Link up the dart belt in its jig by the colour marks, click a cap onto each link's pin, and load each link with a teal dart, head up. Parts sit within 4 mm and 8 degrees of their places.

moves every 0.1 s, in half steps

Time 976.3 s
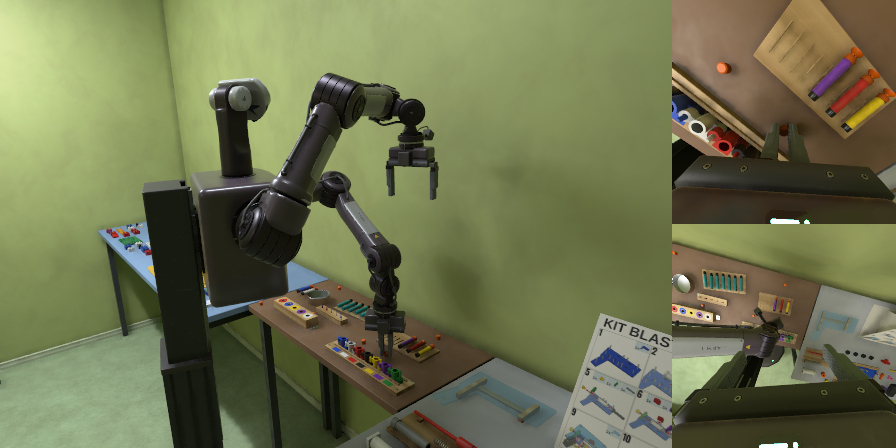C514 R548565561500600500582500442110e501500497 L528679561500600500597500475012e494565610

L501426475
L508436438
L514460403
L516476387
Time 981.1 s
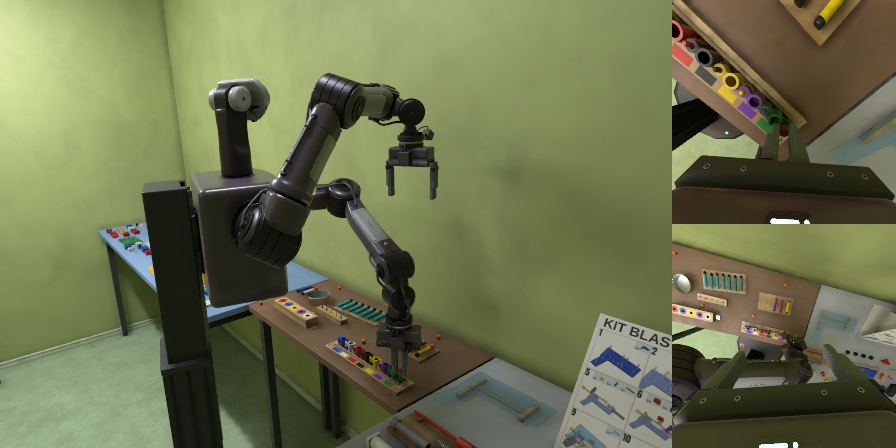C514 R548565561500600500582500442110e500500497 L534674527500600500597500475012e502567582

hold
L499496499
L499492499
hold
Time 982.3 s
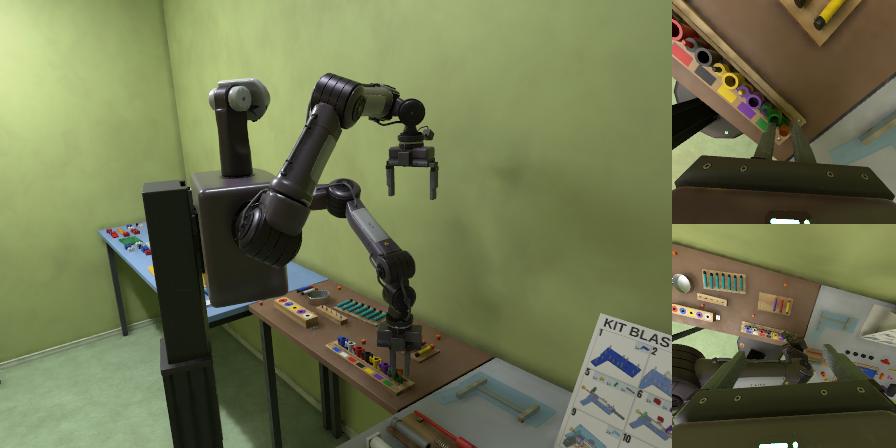C514 R548565561500600500582500442110e500500497 L534674527500600500597500476023e502567582

hold
L497496500
L499486501500498500500
L501474504499490499500
L509474519497470500503
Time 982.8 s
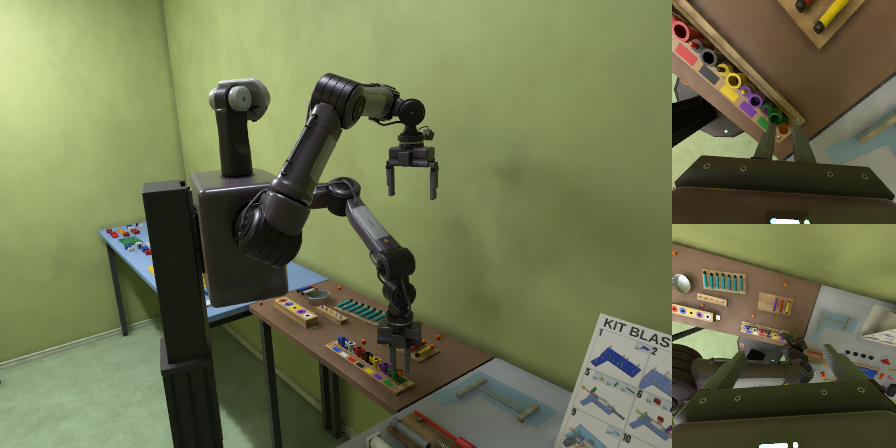C514 R548565561500600500582500442110e500500497 L534672527500600500597500477023e502565583

L520480536497450500500e497496532
L532490555496434498500
L543496567496424498500
L545500575496418498500
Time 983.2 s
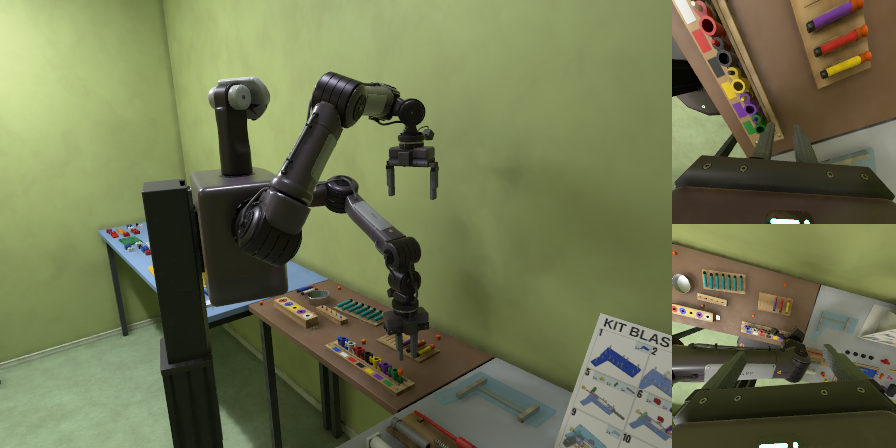C514 R548565561500600500582500442110e501499496 L540668536501600497598499518026e500566593

L546498577497418497500
L545498575497420497500
L547498574496420496500
L547498574497420494500e492512524
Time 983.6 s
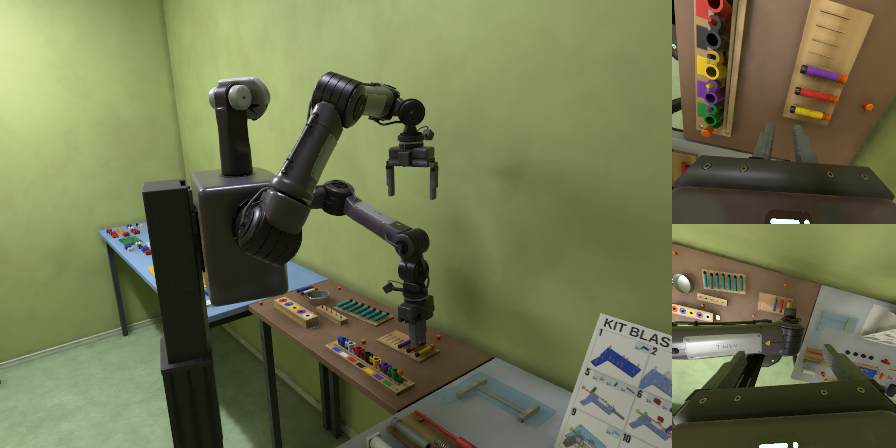C514 R548565561500600500582500442110e501499496 L550668553505600497569499573026e497571603

L545500575500420494500
L546498577502420493500
L545498575502422493500
L542498572500424494500
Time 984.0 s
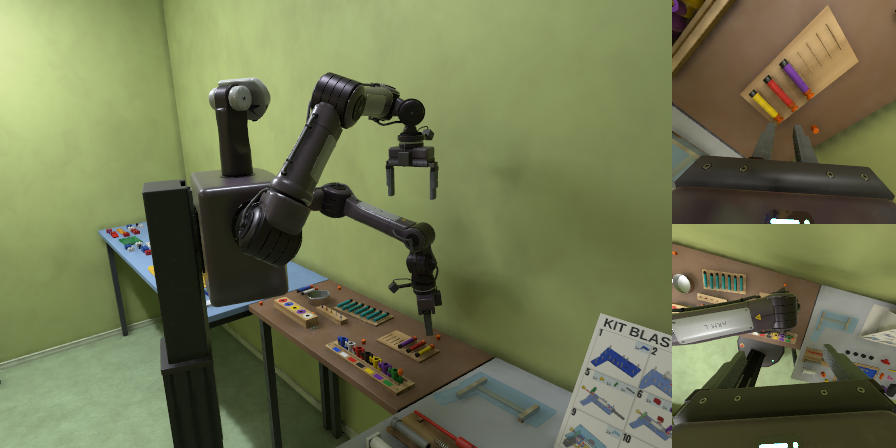C514 R548565561500600500582500442110e501499496 L562668573511599502506497600026e495573606

L540502567500426494500
L531506551502438493500
L517514533503454494500
L508520514502476496500
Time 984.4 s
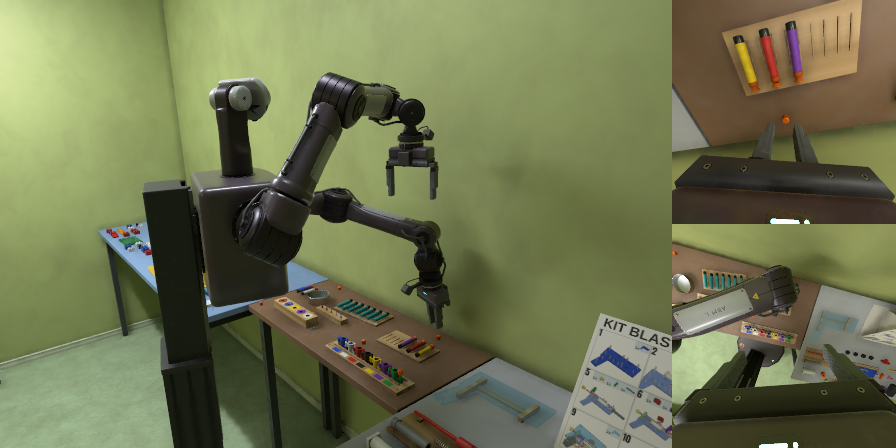C514 R548565561500600500582500442110e501499496 L569671585512599509460497592026e495577603

L504522504
L500518500500500500500
L499512499
L497506500
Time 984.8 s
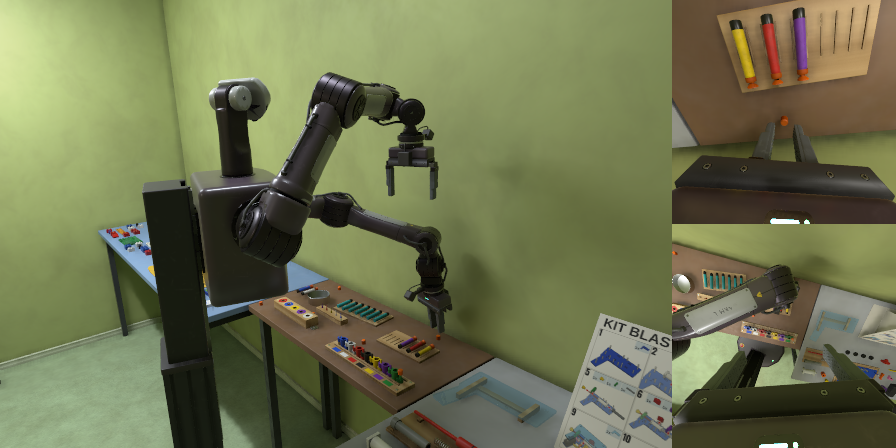C514 R548565561500600500582500442110e501499496 L570675585512599509457497590026e496580601

L497502500
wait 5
L496498498
hold
hold
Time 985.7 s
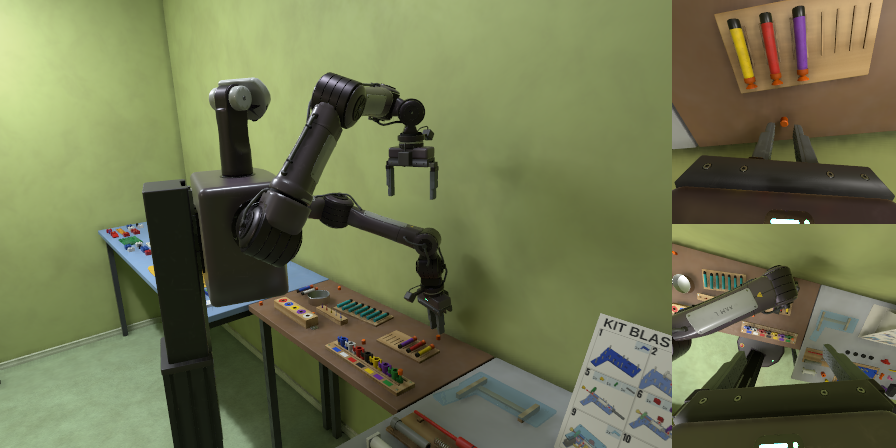C514 R548565561500600500582500442110e501499496 L570675585513599509457497590026e496580600

L497510500
L499524501
L500530500
L501526501500500500474
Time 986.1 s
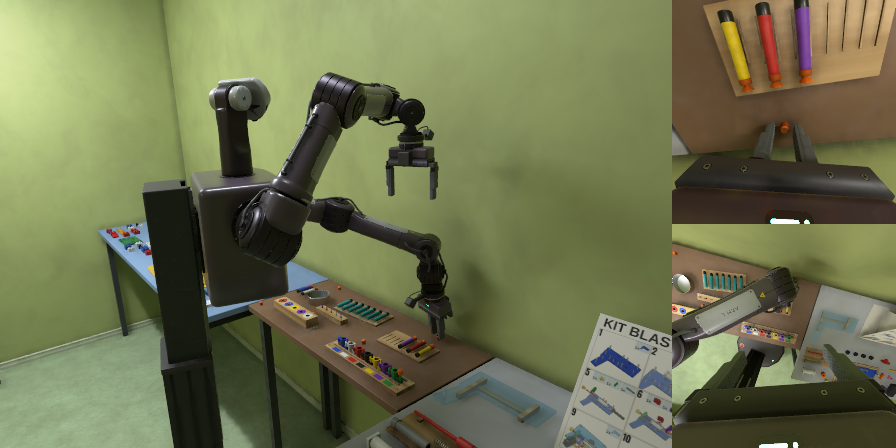C514 R548565561500600500582500442110e501499496 L571681586512599509457497590026e496582597

L499514501
hold
hold
hold
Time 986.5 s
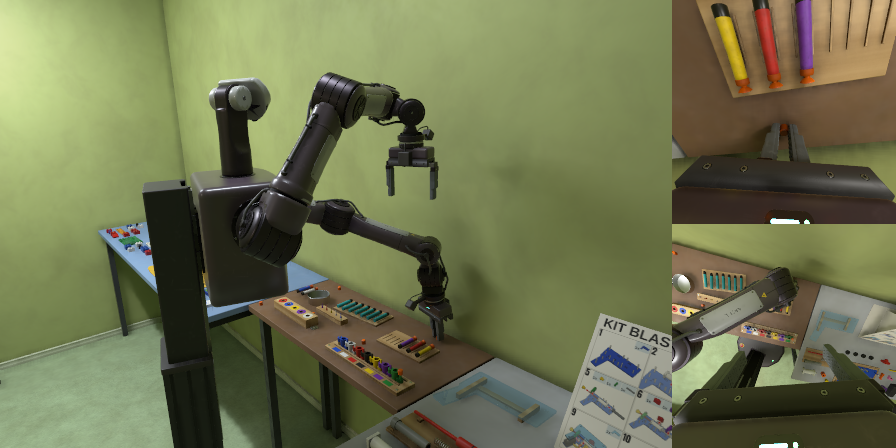C514 R548565561500600500582500442110e501499496 L571682586512599509457497590012e496584595

hold
L496496498
L496480498
L494460497501502499500e504476519
L488436490500510500500e499460537
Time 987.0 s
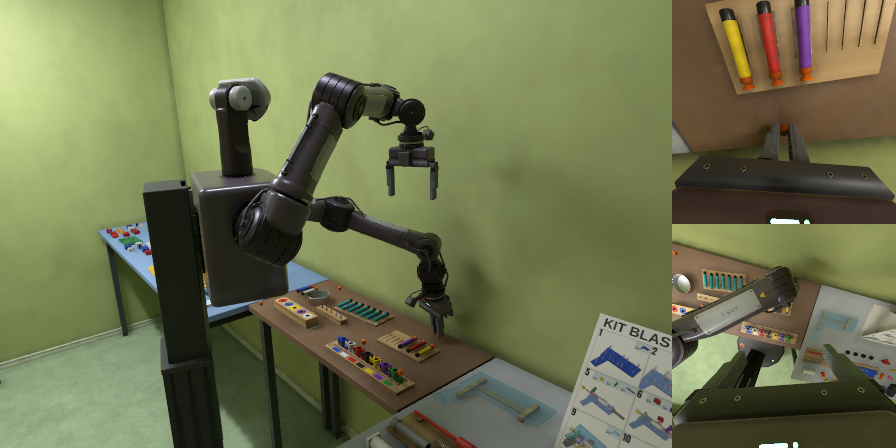C514 R548565561500600500582500442110e501500496 L571678586513599509458497591012e496581599

L473424473499522501500e495456548
L448442444499530501500
L424470418499532501500
L416484406500534500500
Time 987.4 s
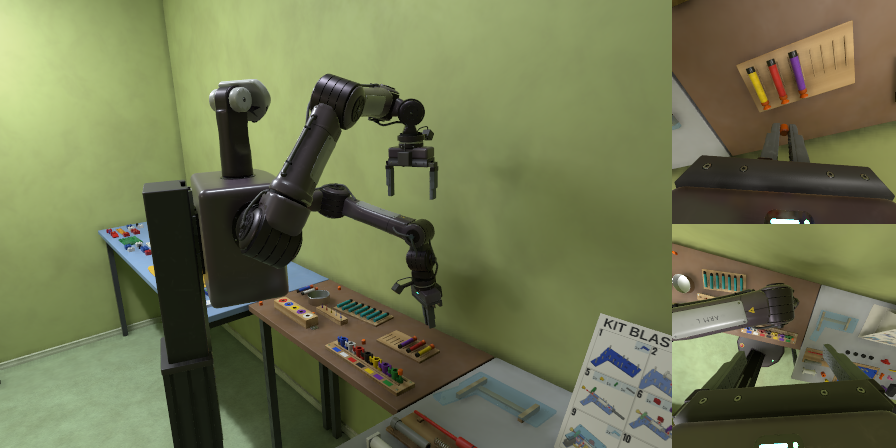C514 R548565561500600500582500442110e500500497 L561666574514599505477498597012e493574610

L415490402497534500500
L415492402497534500500e502500496
L416490403499534501500
L416490403499534501500
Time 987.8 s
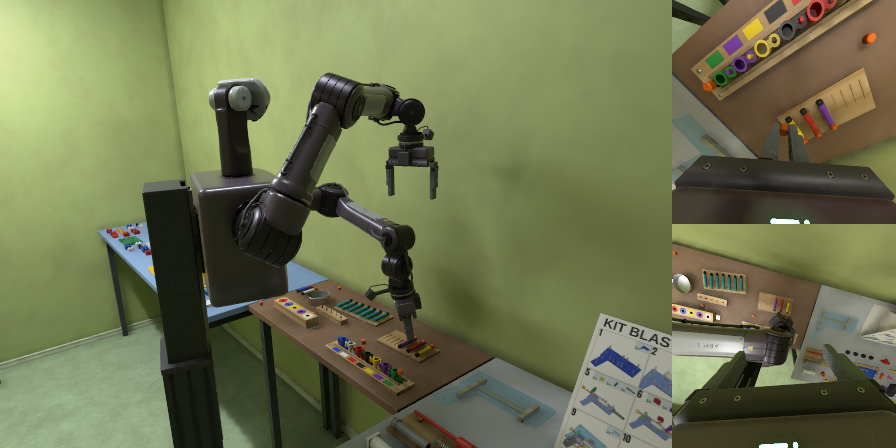C514 R548564561500600500582500442110e501500497 L543664553515599500503499600012e493574611

L420492408499532501500
L432492424500528500500
L447496440500520500500e514488474
L473510468499510501500e512480478
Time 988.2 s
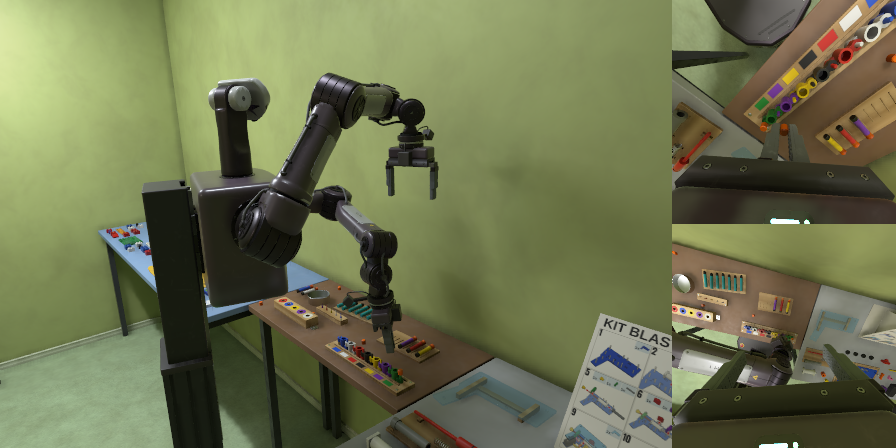C514 R548565561500600500582500442110e501500497 L528663536515599497523499597012e496574604

L495524488499504501500e505496490
L501524499e500510494
L501518501e500506497
L501508499e500504497
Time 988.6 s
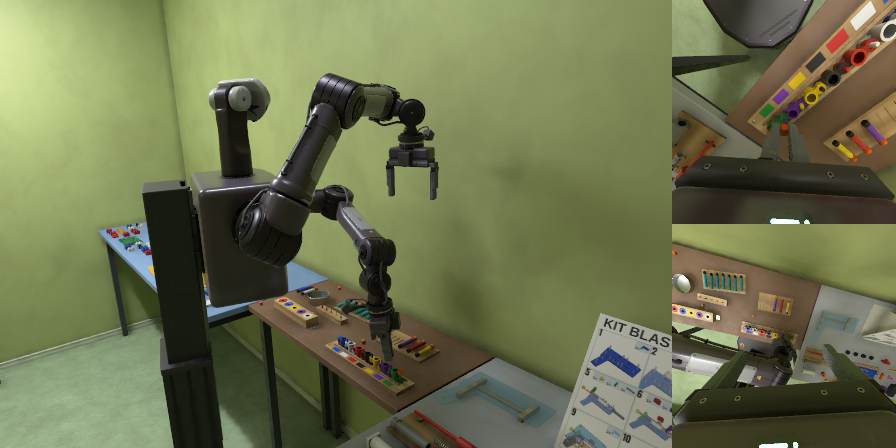C514 R548565561500600500582500442110e501500497 L528668534514599496525500597012e496574603

L499504499
hold
L500500500
hold
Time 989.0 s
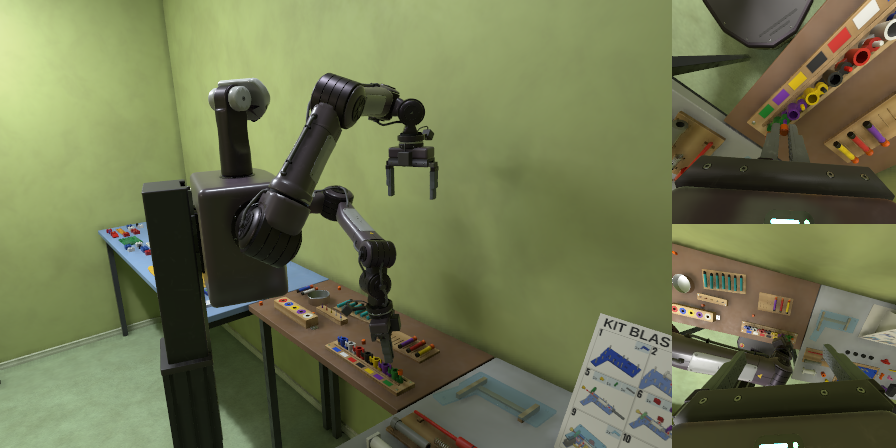C514 R548565561500600500582500442110e501500497 L528668534514599496525500597012e496575602

hold
hold
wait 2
L497504500501500499500
L496510501
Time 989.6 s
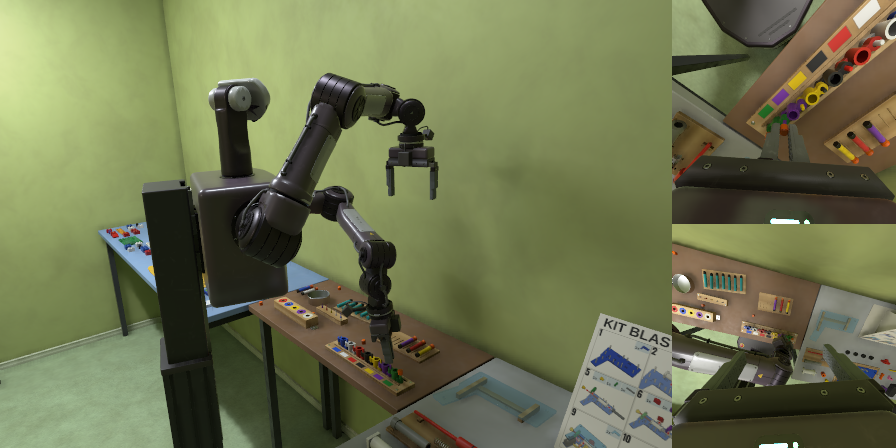C514 R548565561500600500582500442110e501500497 L528669534515599497525500597012e496575602

L497510500
L500506500
L500504500
L500504500
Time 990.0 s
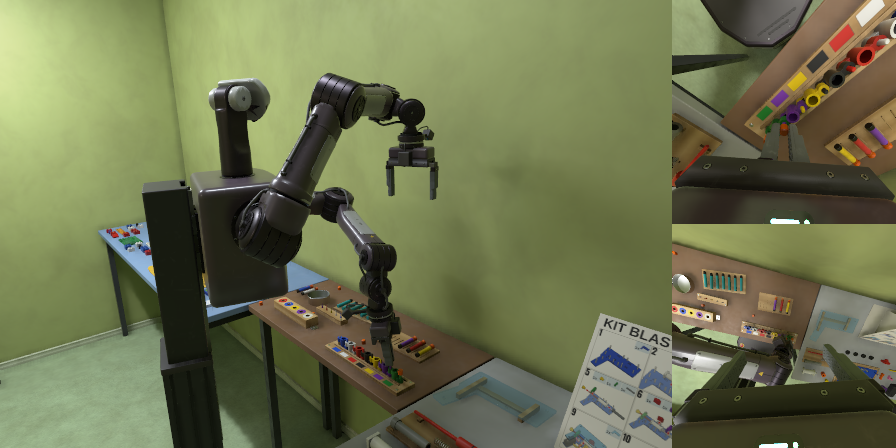C514 R548565561500600500582500442110e501500497 L528671534515599497525500597012e496576602

hold
L499502499
L499504499
L497506500
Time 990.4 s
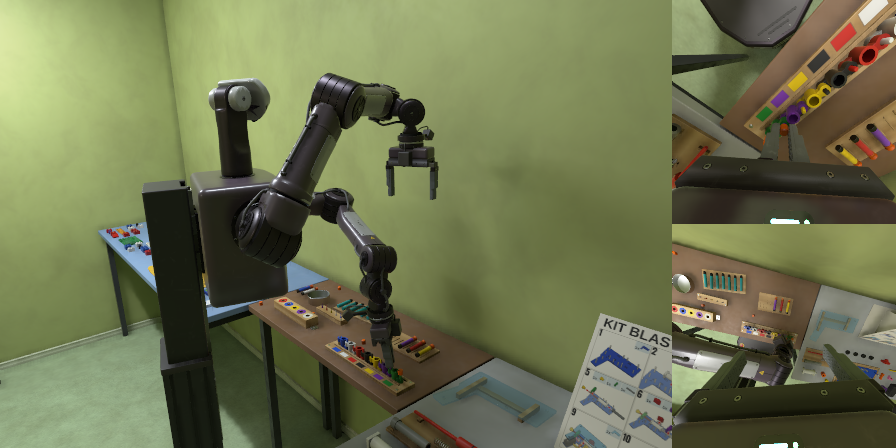C514 R548565561500600500582500442110e501500497 L528672534515599497525500597012e496577602

L497506500
L499506501
hold
L499500499
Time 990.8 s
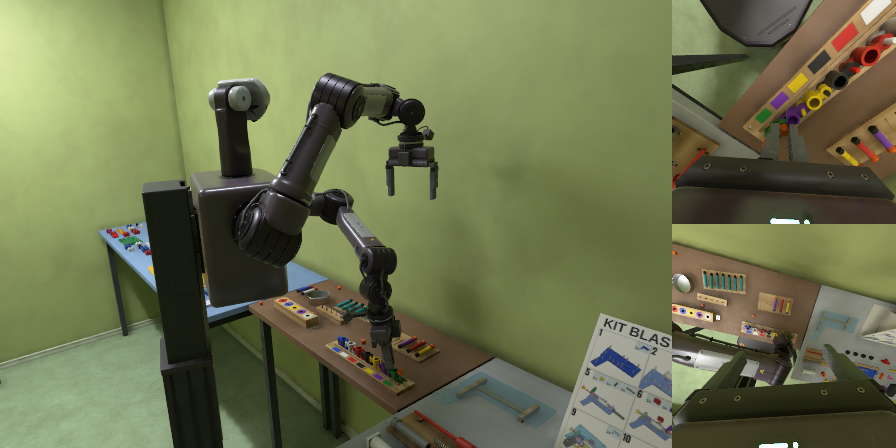C514 R548565561500600500582500442110e501500497 L528673534515599497525500597012e496577602

hold
hold
L499506499
L497514500
